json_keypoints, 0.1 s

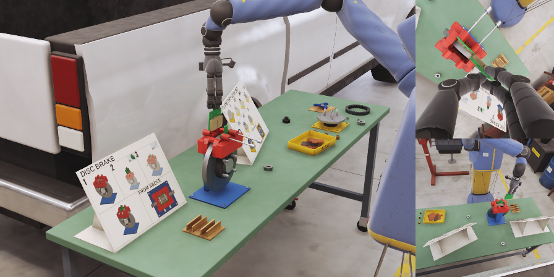R 821 43 406, -12 14 -98, -68 71 18, 0, tips 0 -7 175, 15 7 178, -15 1 176. Base. Camera -343 1772 1125, 52 -76 -38, -82 -57 0
{"arm": {"points": [834.9, 26.7, 523.9, 827.4, 36.3, 404.1, 813.8, 50.5, 407.7], "thumb": [0.0, -7.4, 174.8], "index": [15.2, 7.5, 177.6], "middle": [-15.2, 1.0, 175.6]}, "base": [0.0, 0.0, 0.000]}

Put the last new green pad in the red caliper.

{"arm": {"points": [858.9, -16.6, 514.5, 850.6, -7.5, 394.7, 836.8, 6.9, 398.5], "thumb": [0.0, 14.1, 162.1], "index": [15.2, -14.4, 166.6], "middle": [-15.2, -14.2, 167.7]}}
